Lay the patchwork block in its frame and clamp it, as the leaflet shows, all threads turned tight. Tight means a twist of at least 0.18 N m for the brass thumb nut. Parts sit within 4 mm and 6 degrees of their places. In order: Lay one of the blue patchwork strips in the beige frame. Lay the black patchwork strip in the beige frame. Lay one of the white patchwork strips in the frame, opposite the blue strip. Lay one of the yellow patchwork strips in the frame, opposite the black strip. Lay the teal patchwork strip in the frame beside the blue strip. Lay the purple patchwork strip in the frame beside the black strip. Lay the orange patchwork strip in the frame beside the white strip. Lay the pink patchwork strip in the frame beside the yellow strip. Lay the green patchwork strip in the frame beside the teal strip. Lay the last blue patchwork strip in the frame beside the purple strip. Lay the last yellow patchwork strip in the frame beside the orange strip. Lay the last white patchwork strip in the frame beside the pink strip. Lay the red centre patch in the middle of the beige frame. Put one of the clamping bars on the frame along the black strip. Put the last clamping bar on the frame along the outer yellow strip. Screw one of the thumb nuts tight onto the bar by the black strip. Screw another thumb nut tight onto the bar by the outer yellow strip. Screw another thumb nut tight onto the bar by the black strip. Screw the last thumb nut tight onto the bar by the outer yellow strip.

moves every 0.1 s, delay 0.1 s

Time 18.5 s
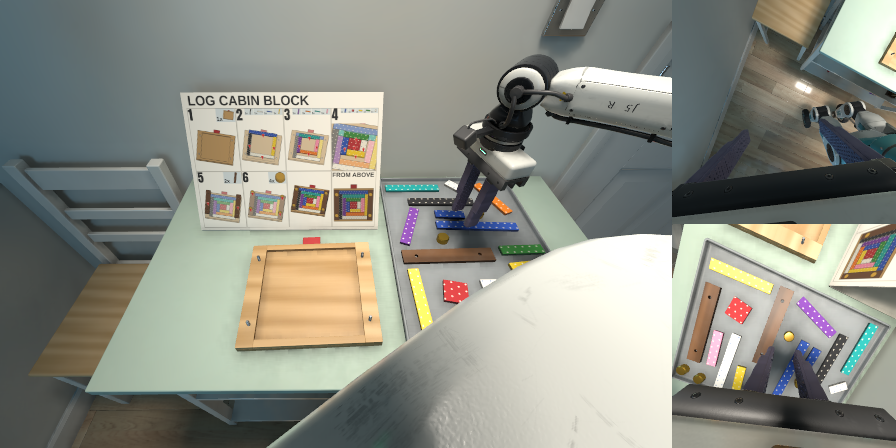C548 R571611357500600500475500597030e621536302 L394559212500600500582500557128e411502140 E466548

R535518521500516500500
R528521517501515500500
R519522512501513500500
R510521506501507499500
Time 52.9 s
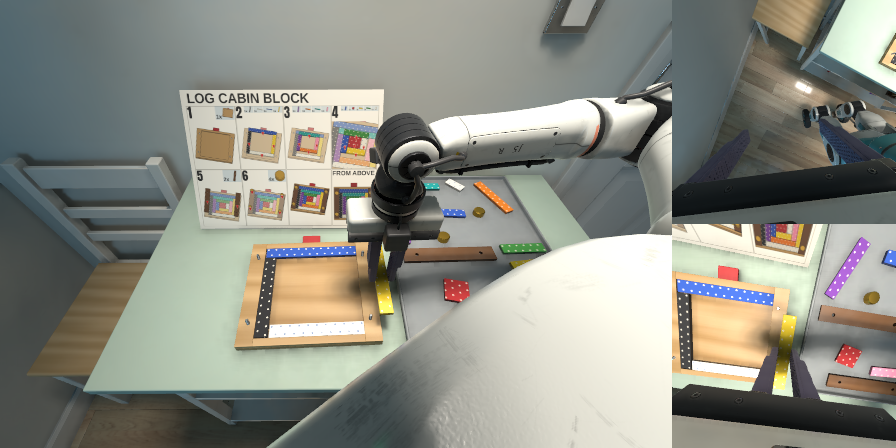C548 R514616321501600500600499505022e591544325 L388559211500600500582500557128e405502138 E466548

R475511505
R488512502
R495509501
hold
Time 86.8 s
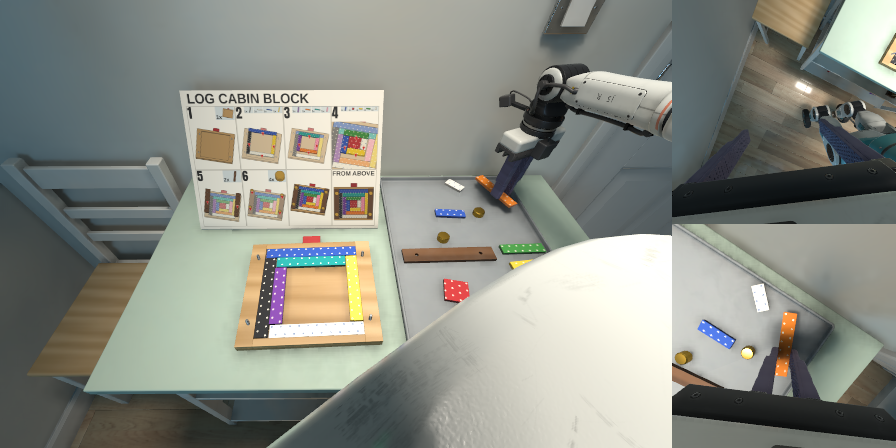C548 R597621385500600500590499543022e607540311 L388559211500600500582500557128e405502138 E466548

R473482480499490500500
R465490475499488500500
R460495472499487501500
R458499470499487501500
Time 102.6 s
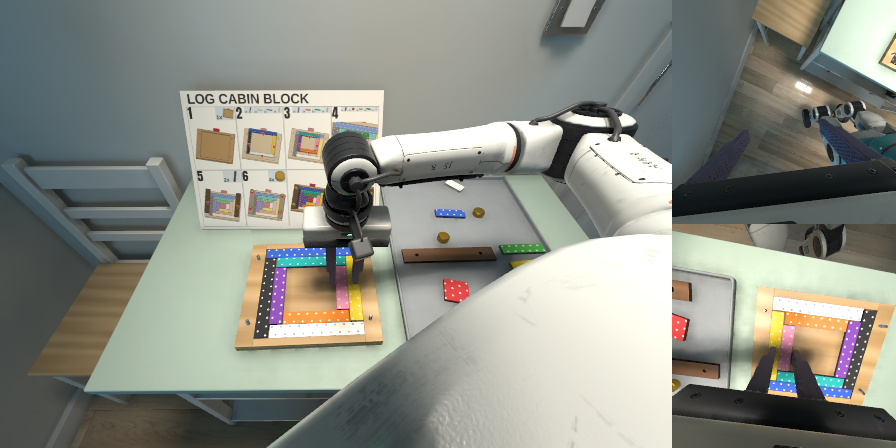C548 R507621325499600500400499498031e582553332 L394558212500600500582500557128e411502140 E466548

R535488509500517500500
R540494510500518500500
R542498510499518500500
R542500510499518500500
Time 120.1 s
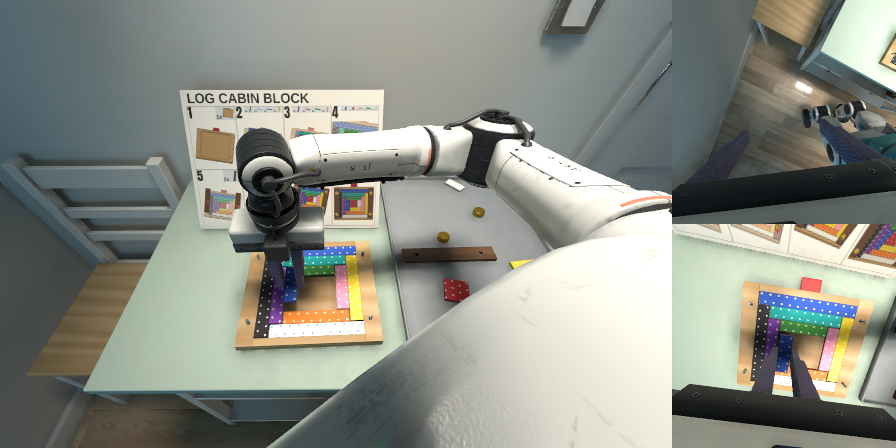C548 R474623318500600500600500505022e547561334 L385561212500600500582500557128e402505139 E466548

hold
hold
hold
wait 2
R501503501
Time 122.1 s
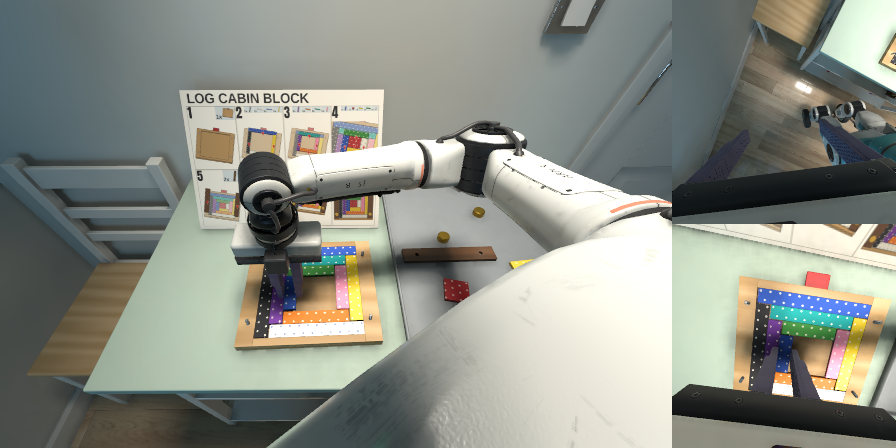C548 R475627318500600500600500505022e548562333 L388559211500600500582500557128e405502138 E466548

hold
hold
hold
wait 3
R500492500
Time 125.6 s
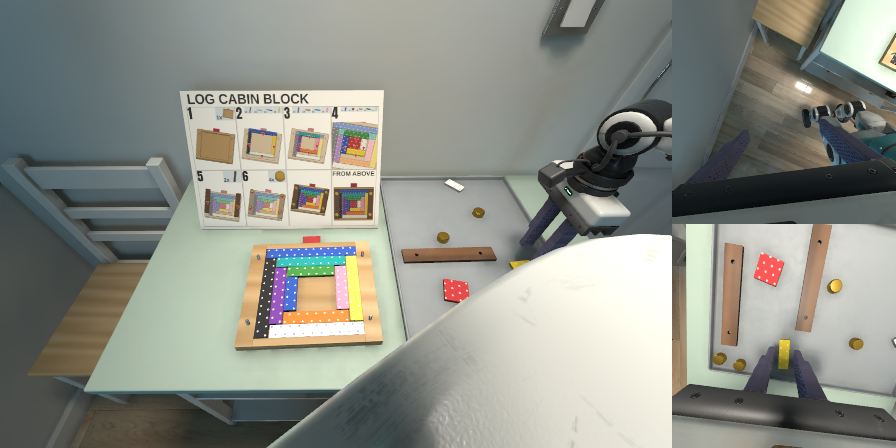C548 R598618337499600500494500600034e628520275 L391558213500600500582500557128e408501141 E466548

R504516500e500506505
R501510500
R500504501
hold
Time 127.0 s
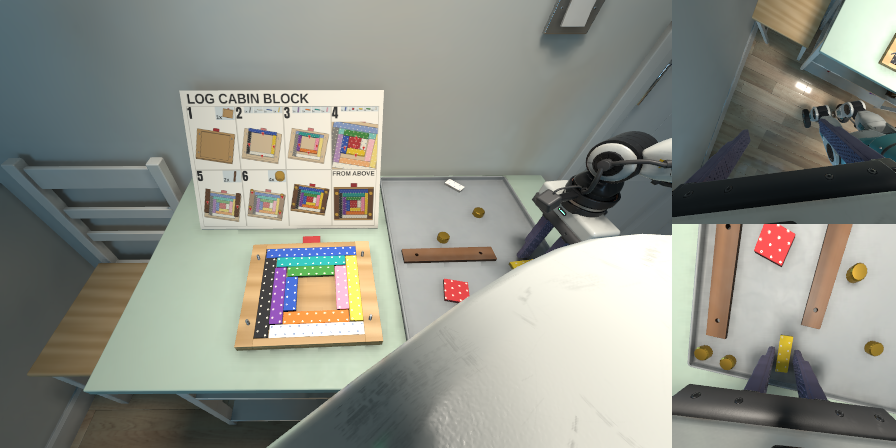C548 R597630336500600500487500599034e624524278 L388559211500600500582500557128e405503138 E466548

hold
R500500500500500500466
R500500500
hold
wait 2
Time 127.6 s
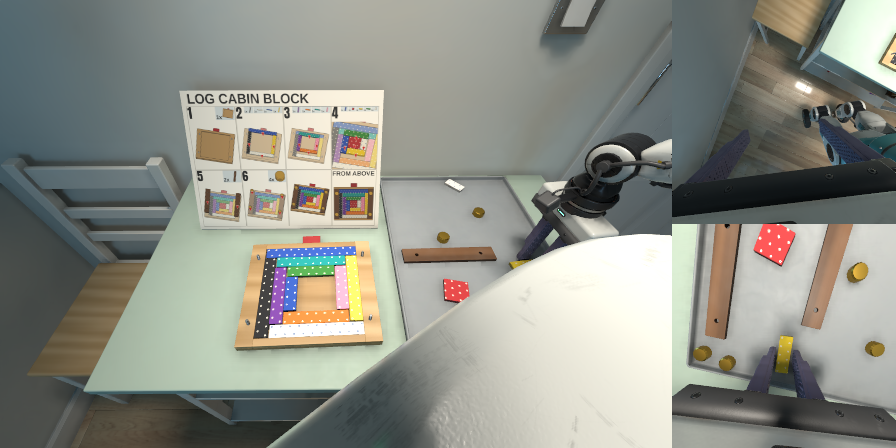C548 R597630336500600500487500599023e624524278 L388559211500600500582500557128e405503138 E466548

hold
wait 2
R500492500
R499484500
R495477499
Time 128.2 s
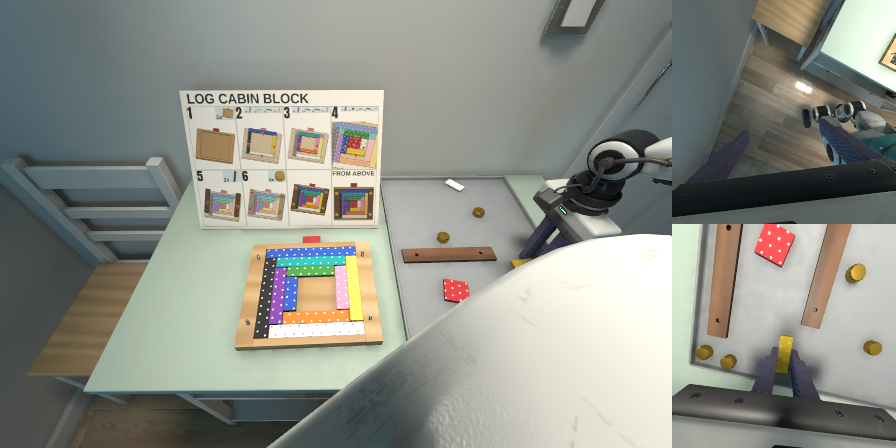C548 R597628336500600500487500599022e624524277 L388559211500600500582500557128e405503138 E466548

R488474497
R477477495500501500500
R467482493e500502502
R457490491500501500500e499506510
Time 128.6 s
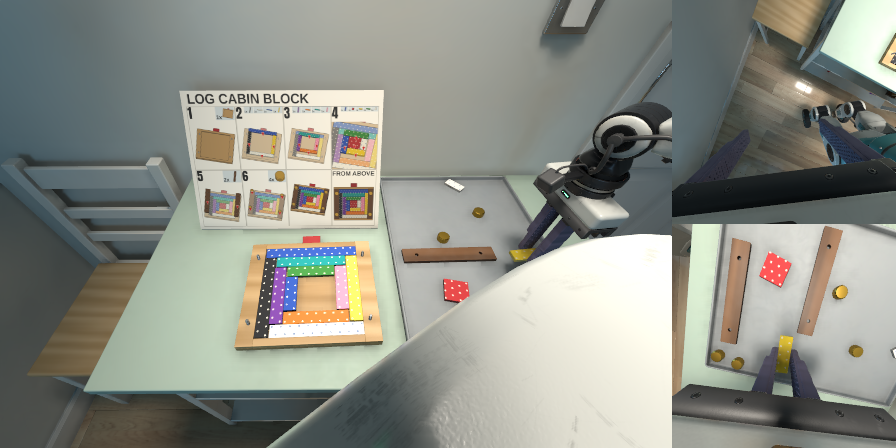C548 R589620334500600500489500599022e622524274 L385561212500600500582500557128e402505139 E466548

R451496490e496508520
R449499490e495511526
R448500490500501501500
R448500489
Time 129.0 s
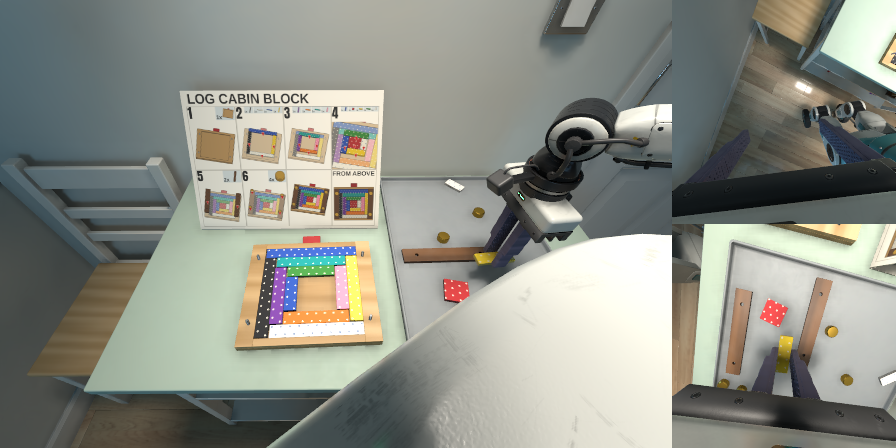C548 R569616330501600500489500599022e623525281 L388559211500600500582500557128e405503138 E466548

R449500489499501501500
R449500490499502501500
R448501489
R448500489500501500500
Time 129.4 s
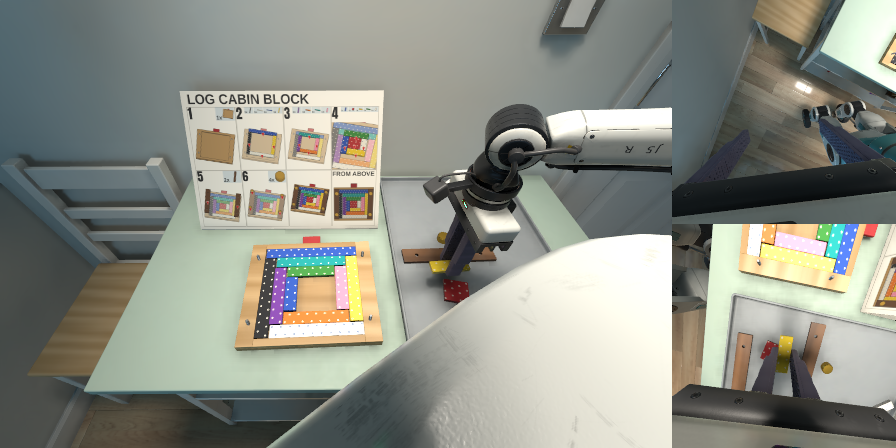C548 R553615327500600500491500600022e623532299 L394558212500600500582500557128e411502140 E466548

R449500489
R449500490500501501500
R448500490500502501500
R448500490e449522535
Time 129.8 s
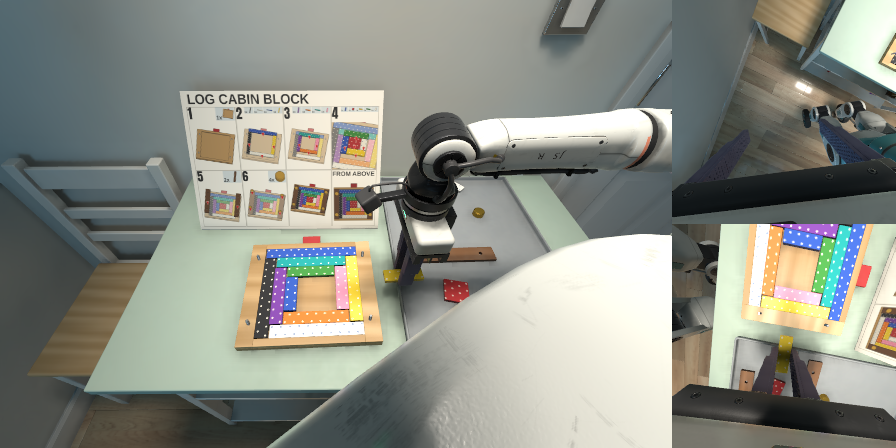C548 R530615322500600500492500600022e608543318 L394558212500600500582500557128e411502140 E466548

R448500489e446517531
R449501489
R450502489500501501500
R455505490
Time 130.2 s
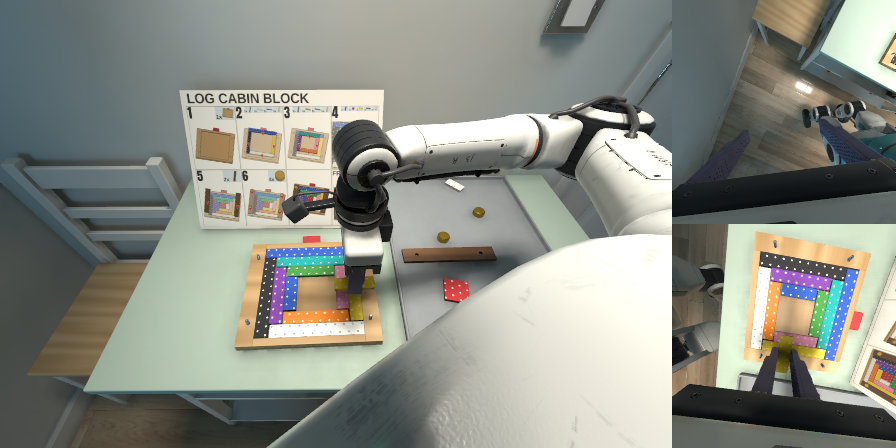C548 R502616316500600500494500600022e578552330 L388559211500600500582500557128e405502138 E466548

R462507492
R476510495
R488512498500501500500
R496509499
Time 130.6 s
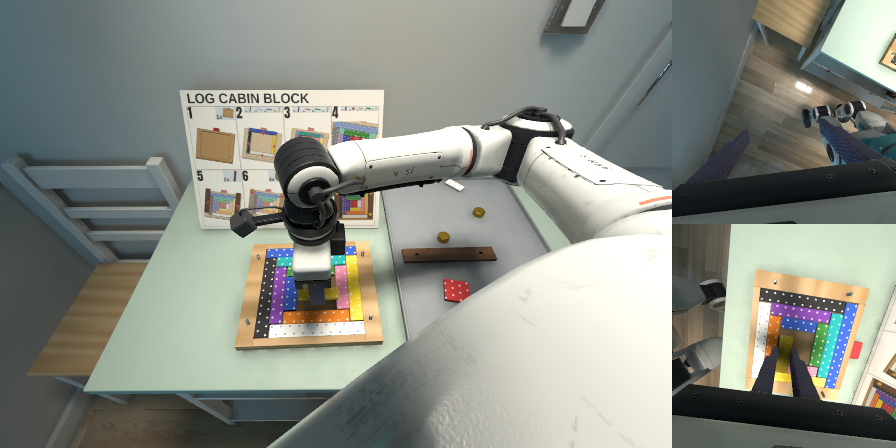C548 R488620313500600500495500600022e560557334 L388559211500600500582500557128e405502138 E466548

R499504500
hold
R500500500
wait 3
R500503499
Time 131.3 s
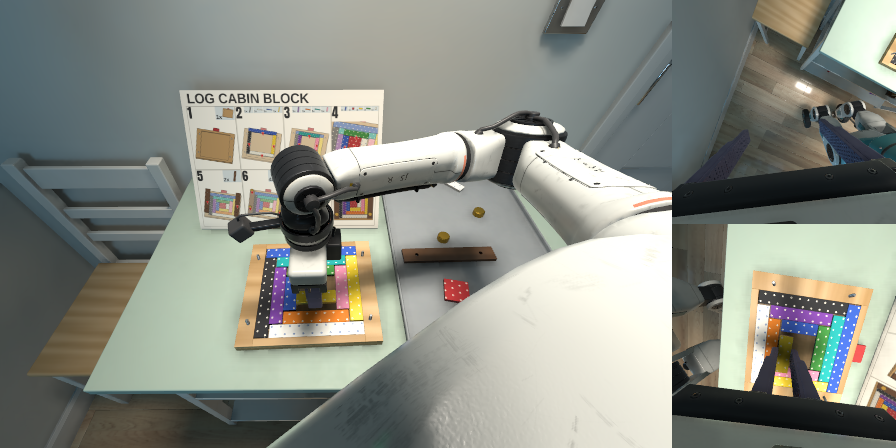C548 R487621312500600500495500600022e559559334 L388559211500600500582500557128e405503138 E466548

R499507499
R499510499
R500510500
R500508500
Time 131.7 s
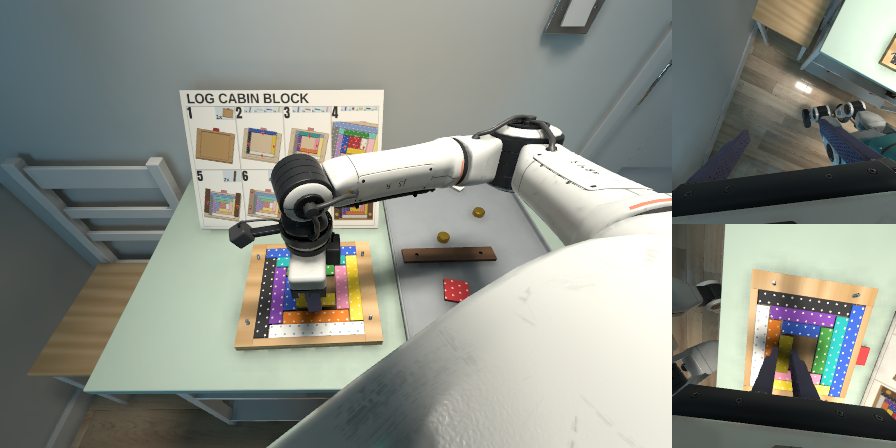C548 R487625312500600500495500600022e559560333 L388559211500600500582500557128e405503138 E466548

R500506500
R500504499
R500503499
R500501499
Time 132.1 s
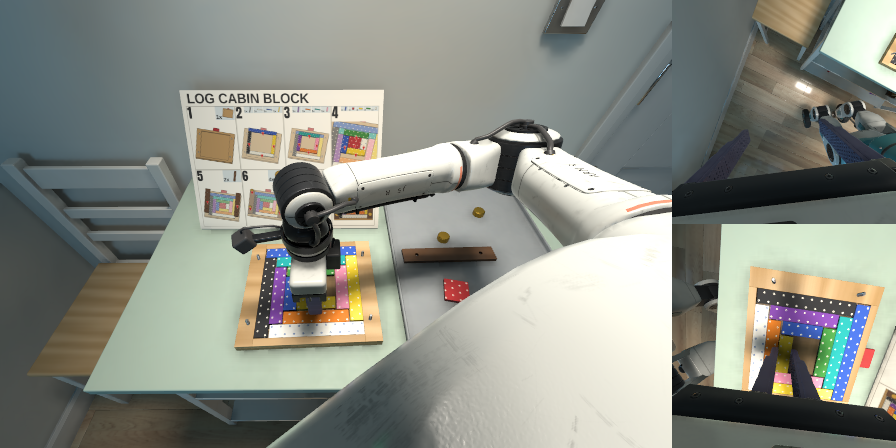C548 R487627312500600500495500600022e559561333 L388559211500600500582500557128e405503138 E466548

R500500499
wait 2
R500500499500500500510
R500500499500500500509
hold
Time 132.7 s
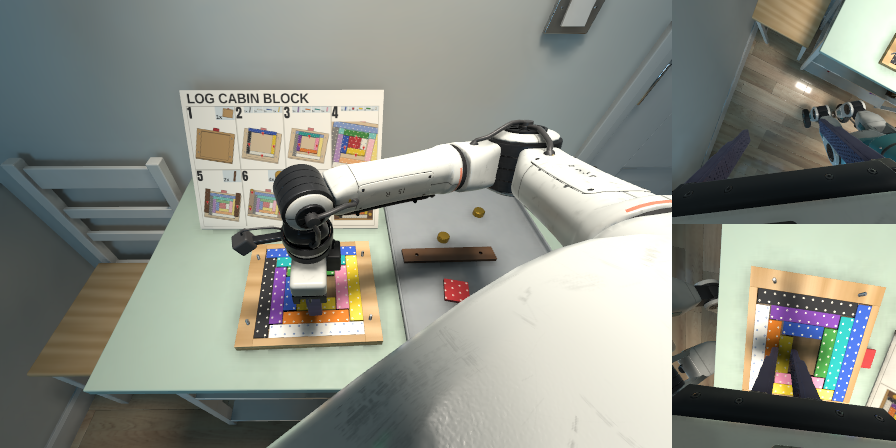C548 R487627312500600500495500600022e559561333 L388559211500600500582500557128e405503138 E466548

hold
hold
hold
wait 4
R500492501
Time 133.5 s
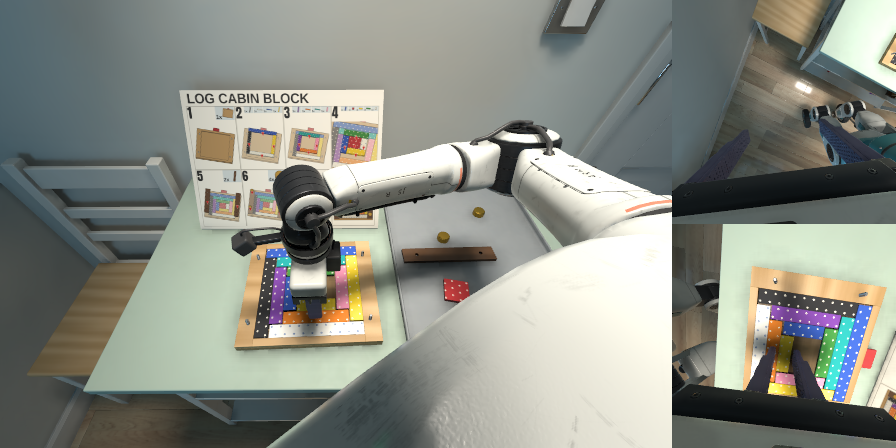C548 R487627311500600500495500600031e559561333 L388559211500600500582500557128e405502138 E466548

R501484502
R507478506501502501500
R514478512501504501496
R524483521500507501500
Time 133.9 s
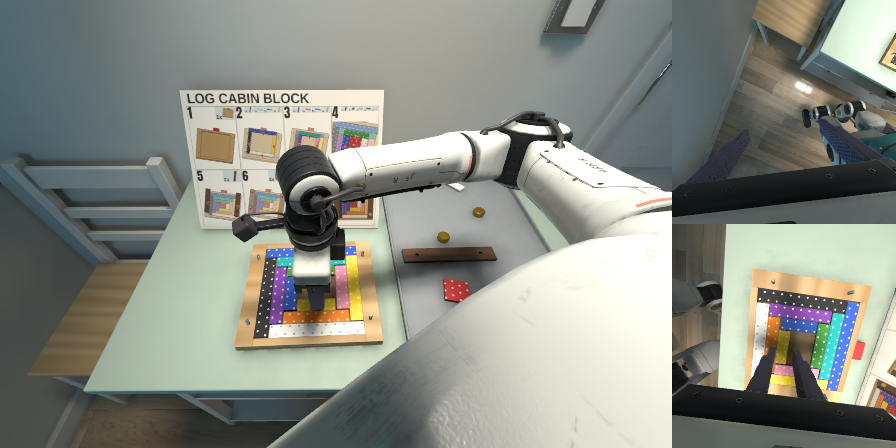C548 R489620313499600501497499600031e561559334 L388559211500600500582500557128e405502138 E466548

R532489529500509500493
R537495534501510501500
R539498535502510501497
R540500536502510501500
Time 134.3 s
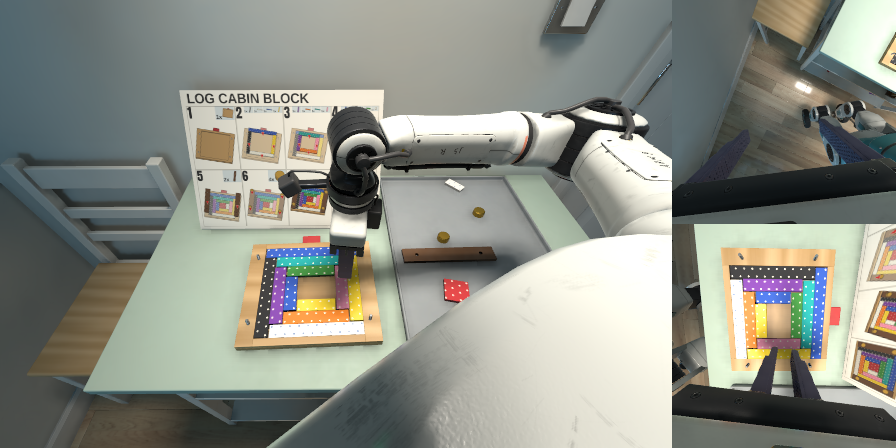C548 R503616326498600502511498599021e577553331 L388559211500600500582500557128e405503138 E466548

R539500536502510501497
R540501536501510500500
R540500536501510500497
R539500536502511501500
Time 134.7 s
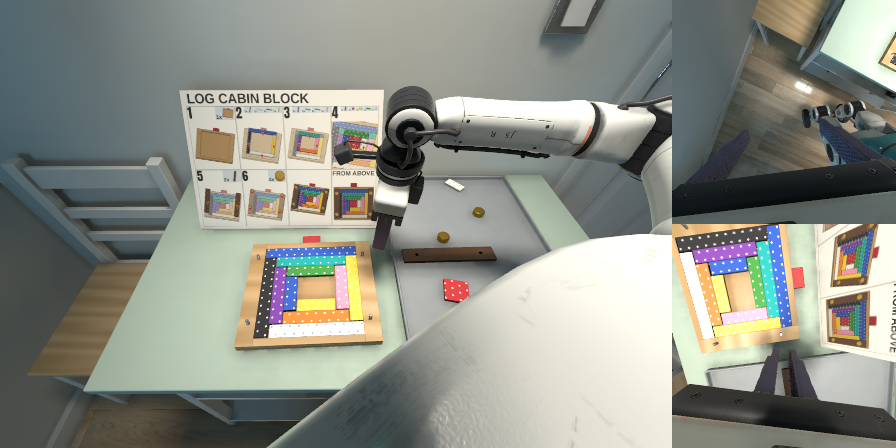C548 R520616342497600504526497597015e594548323 L388559211500600500582500557128e405503138 E466548

R539500536502510501497
R540500536502510500500
R540500536502510500497
R540500536502510500500
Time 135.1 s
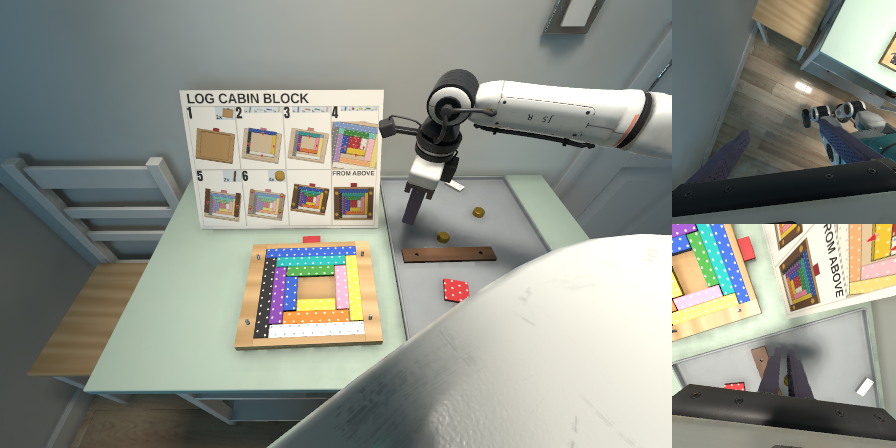C548 R536618358497600507541495591008e601545315 L385561212500600500582500557128e402505139 E466548

R540500536503511500500
R539500536503511500500
R539499536502510500500
R540499536502510500500
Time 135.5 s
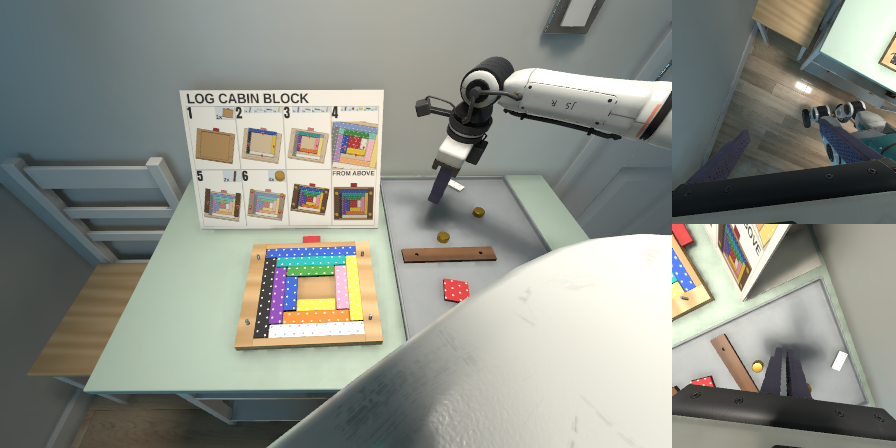C548 R553618374497599510555493583008e605543312 L385561212500600500582500557128e402505139 E466548

R540501535502510500491
R539503534502510500500
R536506533503510500500
R529512527503509499500e493503508
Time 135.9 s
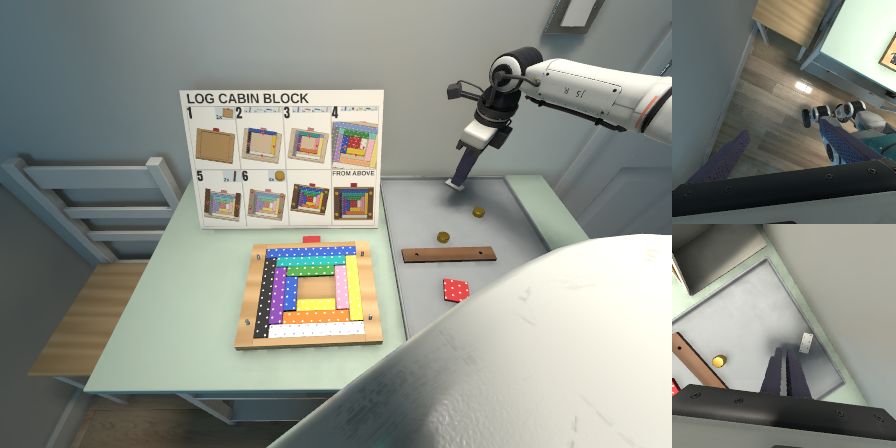C548 R571619390498599512568492573008e604544313 L385561212500600500582500557128e402505139 E466548

R521517520502507499500
R510518511
R504518503
R500511501
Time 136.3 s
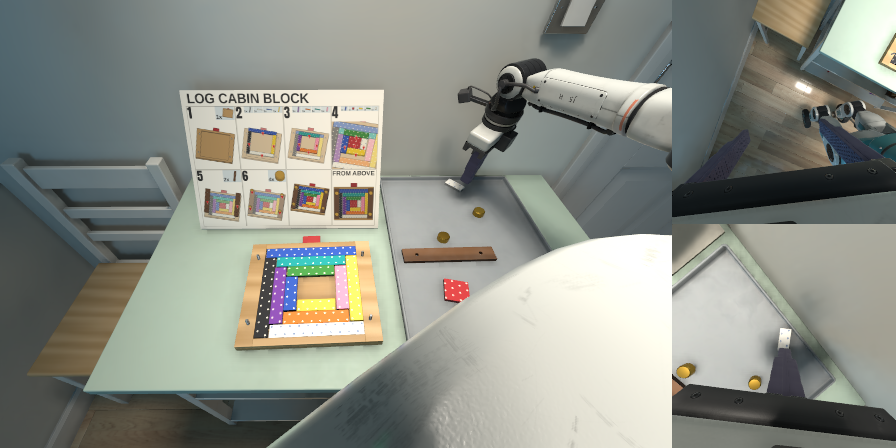C548 R580624397500599514573490568000e602544316 L388559211500600500582500557128e405503138 E466548

R500504500
R500501500
hold
hold
hold
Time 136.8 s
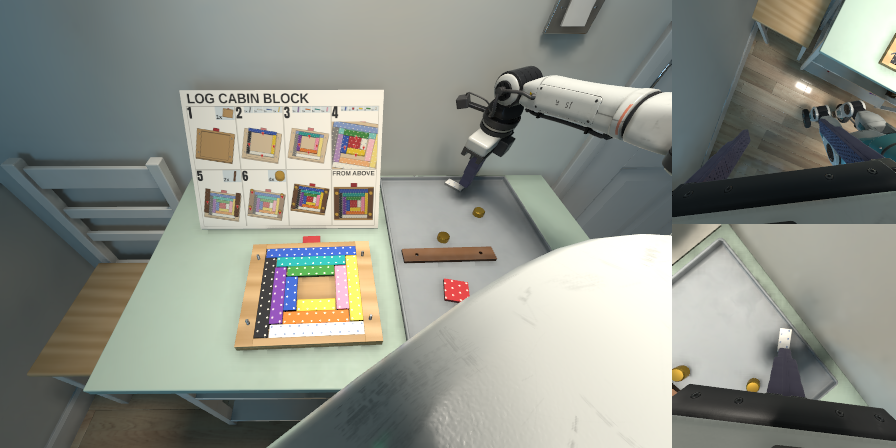C548 R580626397500599515573490568000e602544317 L388559211500600500582500557128e405503138 E466548

hold
R497500503
R494500506
R492501508
R492503509
R494505507
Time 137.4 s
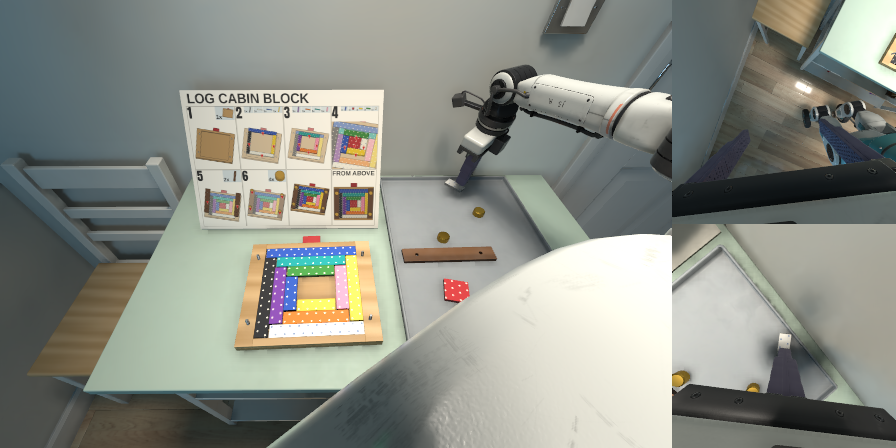C548 R577626399500599515573490568000e599546319 L388559211500600500582500557128e405503138 E466548

R497507504
R499507501
R500507500
hold
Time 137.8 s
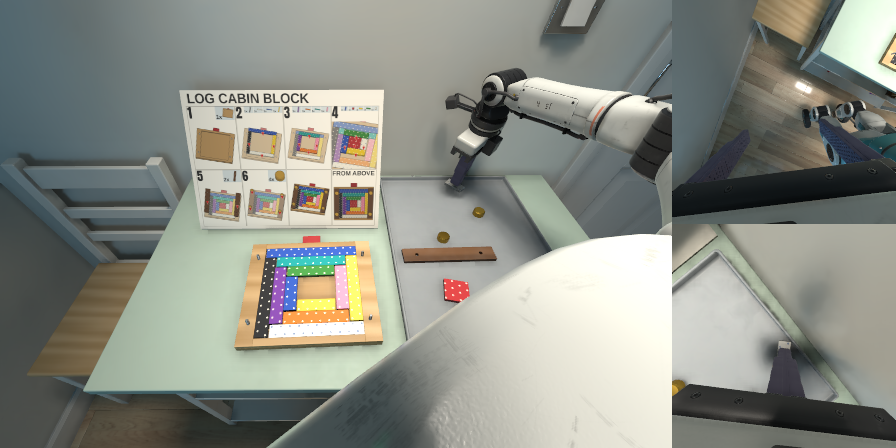C548 R576628401500599515573490568000e597547321 L388559211500600500582500557128e405503138 E466548

R500502499
R501502495
R503502489
R505502485
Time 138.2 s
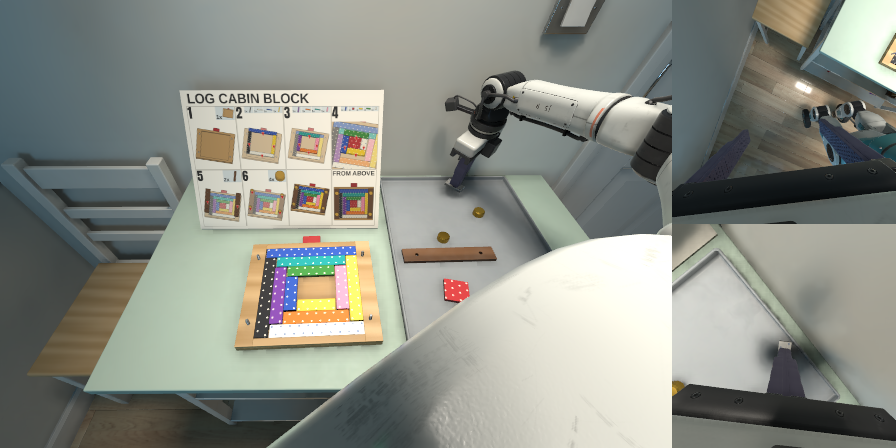C548 R575631400500599515573490567000e596550320 L385561212500600500582500557128e402505139 E466548

R505502483
R504502484
R503502486
R502502492
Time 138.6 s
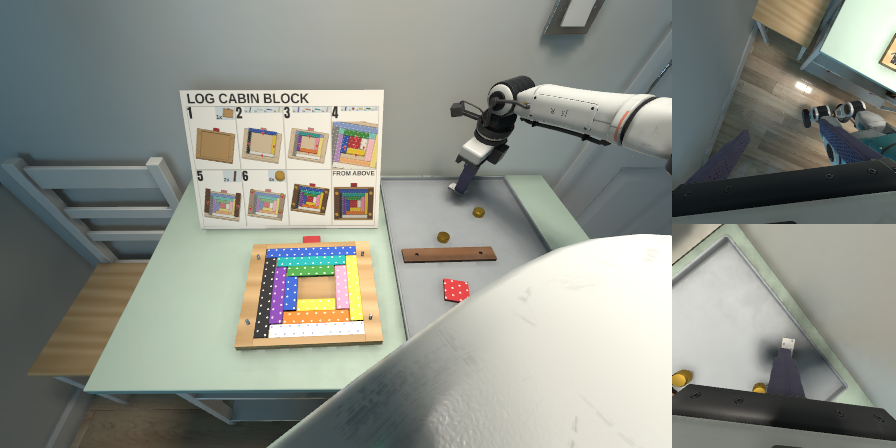C548 R576632394500599515573490567000e601547315 L385561212500600500582500557128e402505140 E466548

hold
R501499499
R501496499499500500535
R501494500497500500500
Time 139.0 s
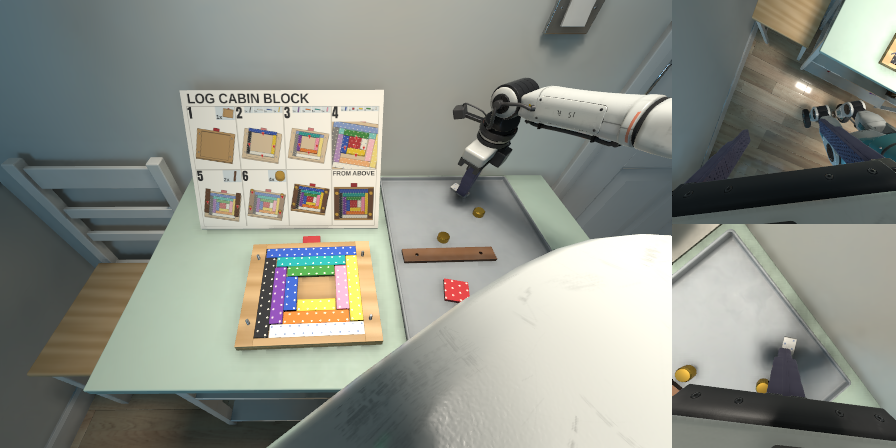C548 R577631392500599515573490567000e603546314 L385561212500600500582500557128e402505140 E466548

R501494500494500500500
R501496499491500500500
R502498498489500500500
R502499499493500500500
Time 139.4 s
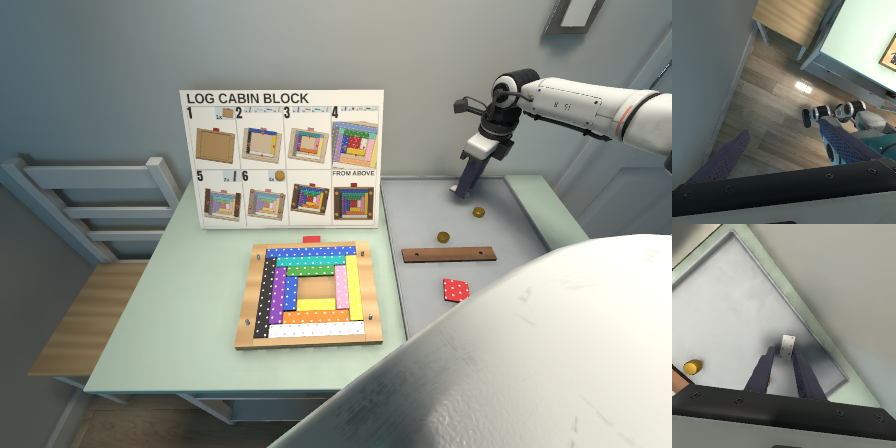C548 R577629392500600507573495568035e600547317 L385561212500600500582500557128e402505139 E466548

R501500500
hold
R501500500
hold
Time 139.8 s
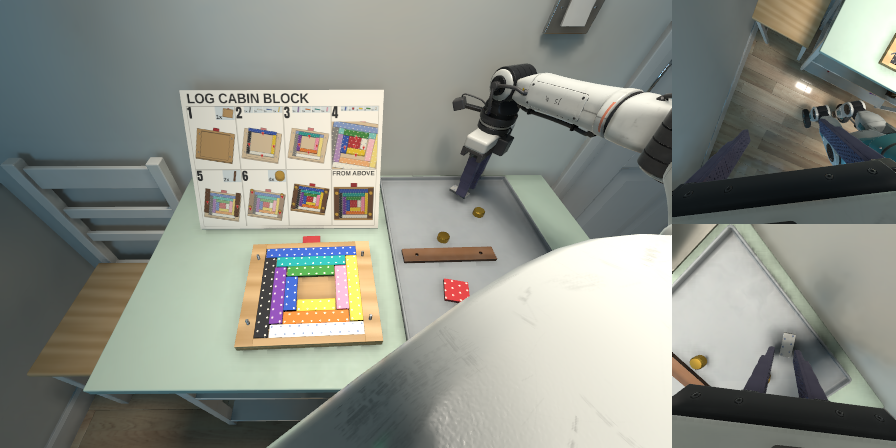C548 R579627391500600500573500569035e598546320 L388559211500600500582500557128e405503138 E466548

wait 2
R499500502501501500465
R498501504502502500500
R497501505503502500500
R497501506504502500500
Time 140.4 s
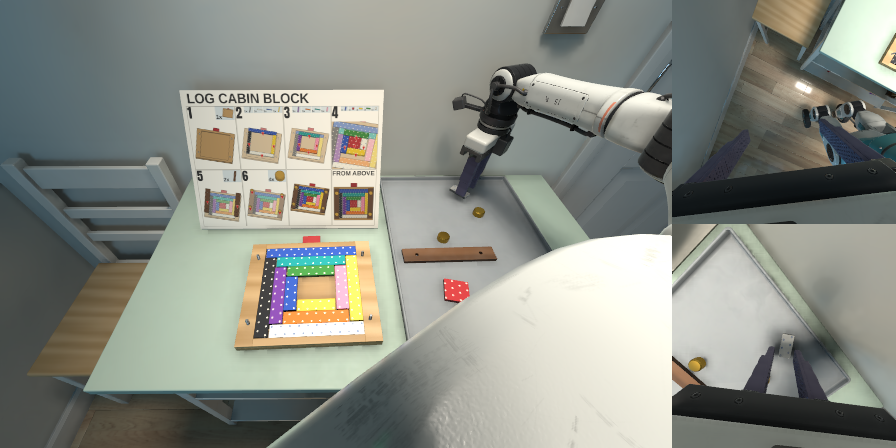C548 R579627392500600502574499568035e598546320 L388559211500600500582500557128e405503138 E466548

R498500506504503500500
R498501505503503500500
R499503503502501500500
R499505501
